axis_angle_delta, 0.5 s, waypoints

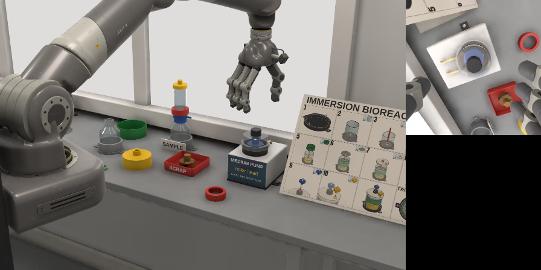R 780 96 257, 0 0 -100, -99 11 0, 111, tips 0 -68 176, 30 65 178, 0 66 178, -30 65 178. Camera -327 -911 725, 62 70 -36, 75 -66 1

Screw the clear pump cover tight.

done
